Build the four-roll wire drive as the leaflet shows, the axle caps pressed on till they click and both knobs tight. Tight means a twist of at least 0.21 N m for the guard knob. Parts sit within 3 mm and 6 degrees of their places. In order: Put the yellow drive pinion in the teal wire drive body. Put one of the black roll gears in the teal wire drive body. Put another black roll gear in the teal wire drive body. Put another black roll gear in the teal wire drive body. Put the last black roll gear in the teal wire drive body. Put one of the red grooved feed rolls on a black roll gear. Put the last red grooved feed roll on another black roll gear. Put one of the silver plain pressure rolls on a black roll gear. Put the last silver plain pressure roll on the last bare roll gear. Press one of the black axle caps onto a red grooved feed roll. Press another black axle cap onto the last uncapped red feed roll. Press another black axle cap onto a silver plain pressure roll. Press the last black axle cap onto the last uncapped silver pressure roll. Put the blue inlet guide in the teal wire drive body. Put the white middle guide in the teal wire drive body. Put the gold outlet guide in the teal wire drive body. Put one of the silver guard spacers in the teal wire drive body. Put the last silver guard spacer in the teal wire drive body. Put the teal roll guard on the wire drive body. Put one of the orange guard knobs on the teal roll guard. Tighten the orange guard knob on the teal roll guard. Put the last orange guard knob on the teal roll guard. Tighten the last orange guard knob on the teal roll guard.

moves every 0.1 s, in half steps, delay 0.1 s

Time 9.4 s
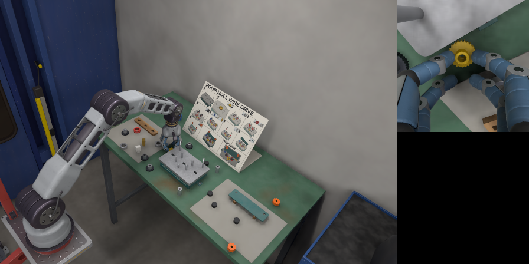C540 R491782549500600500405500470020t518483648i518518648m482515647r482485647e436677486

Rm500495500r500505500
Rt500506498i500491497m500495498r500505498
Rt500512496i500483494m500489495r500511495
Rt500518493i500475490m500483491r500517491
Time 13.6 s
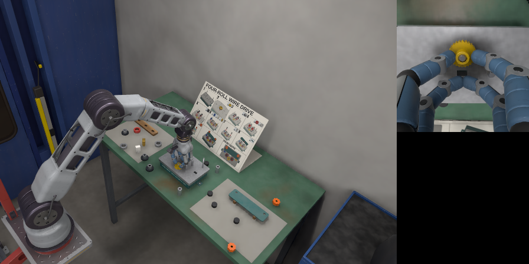C540 R506769510500600500426500567019t519484647i518519648m482506643r482494643e437662462

hold
R500500500
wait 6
Rt500515494i500478491m500491496r500509496
R502500501t500507497i500487495m500501500r500499500
Rt500500499i500497498m500510502r500490502
Rt500498500i500499499m500512503r500488503
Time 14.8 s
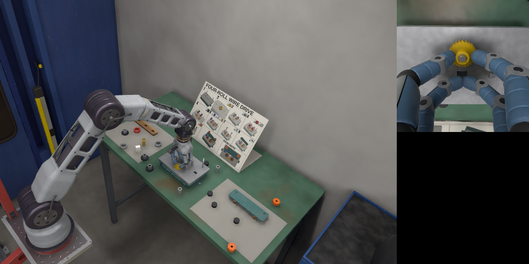C540 R506770510500600500426500567019t519484647i518519648m482506644r482494644e438662462

hold
Rt499498500
hold
R500498500i500499499
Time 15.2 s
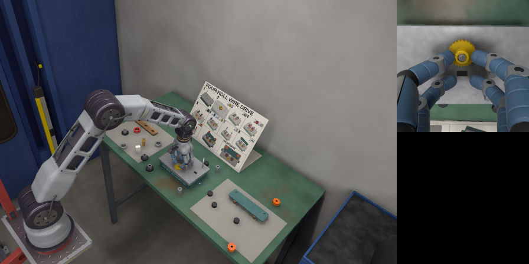C540 R506770510500600501426500567020t519482647i518519647m482517646r482483646e438662462

Rt500501500
Rt500501500
R500498500
hold
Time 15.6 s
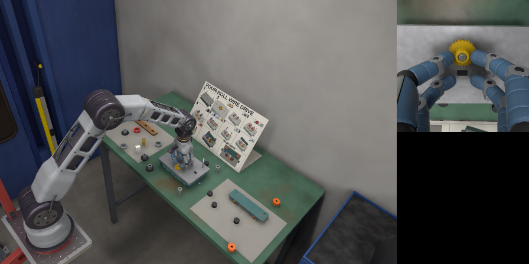C540 R506769510500600501426500567019t518482647i518517646m482518647r482482647e438662462

Ri500501501
hold
Rt500499500m500501500r500499500
R497488501500502500500t500496500i500504500m500504500r500496500
R493472503500504500500t500492500i500507500m500508500r500492500
R473458511500512500500
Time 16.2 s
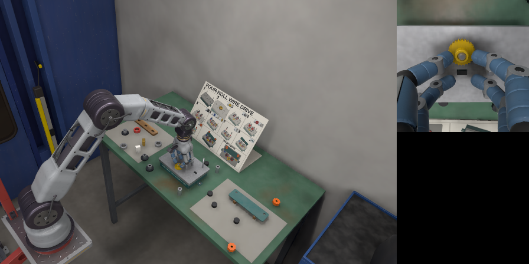C540 R505768510500600500427500568024t518480647i518520647m482520647r482480647e437662462

R449452524500522500500
R422460535499538502500
R405476543499552502500
R396494549499562502500
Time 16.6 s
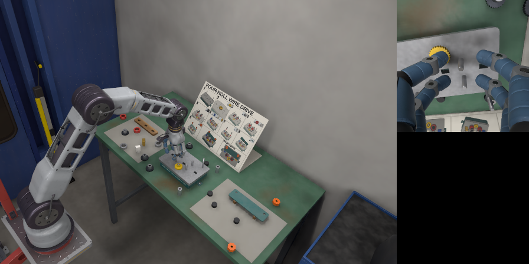C540 R494759516500600500442500581035t518474647i518525647m482526647r482474647e429657461

R393506550500564500500
R401528545499558502500
R410546539501548503500
R435558529501534503500
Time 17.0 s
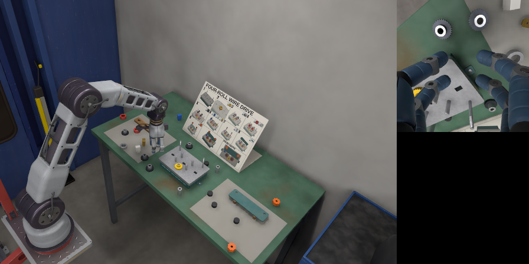C540 R473762526500600500480500598035t518474647i518525647m482526647r482474647e419653464

R460554517500520500500
R484546506500510500500
R493534503
R500520500
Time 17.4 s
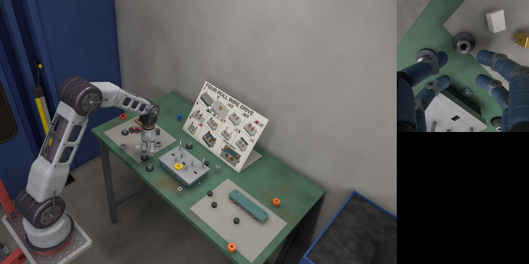C540 R465773529500600500494500600035t518474647i518525647m482526647r482474647e418655469

hold
R500500500
hold
Rt500501500i500499500m500499500r500501500
R497506501i500498500
R494514501t500505498i500492497m500493498r500507498
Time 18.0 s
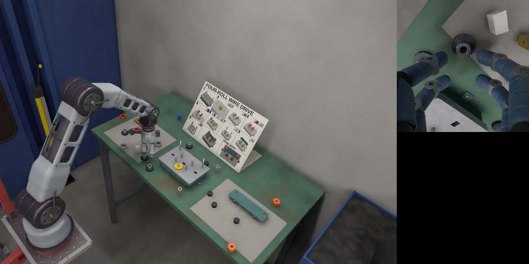C540 R465775529500600500494500600035t518475647i518525647m482525647r482475647e418656470

R494522501t500502500i500498500m500498500r500502500
R497526501t500504499i500495499m500495499r500505499
R500524500t500498501i500502501m500502501r500498501
R500518500t500499501m500501501r500499501
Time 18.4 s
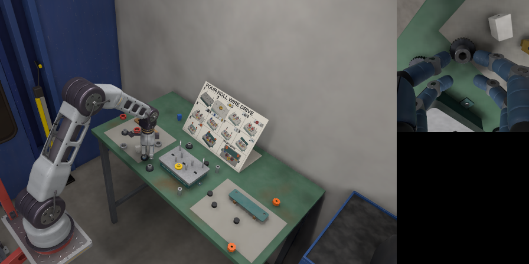C540 R464779530500600500494500600026t518478646i518521646m482521646r482479646e419657471

R498510499t500499501
hold
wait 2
R502500501t500503500i500498501m500497500r500503500
R503500502t500506500i500496501m500494500r500506500
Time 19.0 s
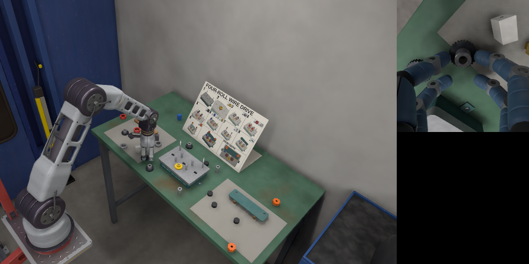C540 R464781530500600500494500600029t518477647i518522646m482523647r482477647e420658472

Ri500495500
Rt500506500i500494500m500494500r500506500
Rt500501500i500494500m500494500r500506500
Ri500494500m500494500r500506500
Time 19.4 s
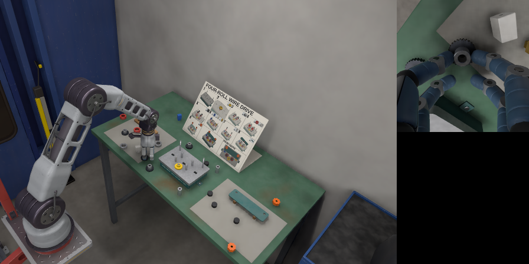C540 R465781530500600500494500600019t518483647i518518647m482517647r482483647e420658473

Ri500499499m500494499r500506499
Rt500508497i500491496m500493497r500507497
Rt500514494i500483492m500487493r500513493
Rt500518493i500477490m500482491r500518491
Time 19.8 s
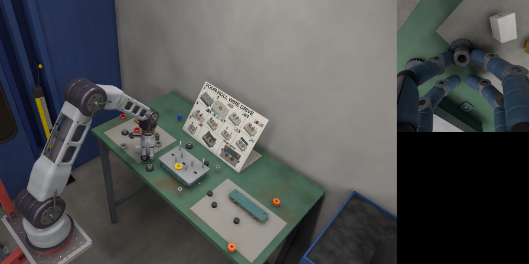C540 R465781530500600500494500600017t518483647i518516647m482510646r482490646e420658473

Rm500486493r500514493
hold
hold
R500480500500498500500i500477490
